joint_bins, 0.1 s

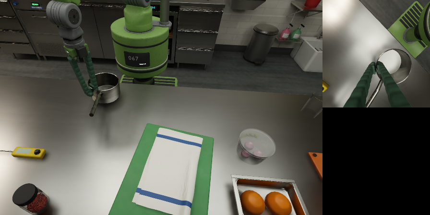R joints 19 30 119 0 33 -71, 517 -151 79, -2 0 -100, -79 61 2, 2. Torso joints 98. Camera 1120 204 611, -70 -4 -71, -8 100 2

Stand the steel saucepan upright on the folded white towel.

128 124 123 130 139 128 0 128
